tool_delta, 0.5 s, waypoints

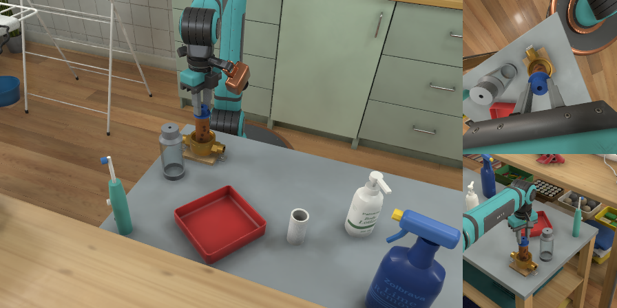R -65 553 880, 0 100 0, 61 0 79, 29. Camera 713, 2 63 78, 100 -2 0

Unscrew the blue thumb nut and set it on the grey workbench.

R501501500500500353472
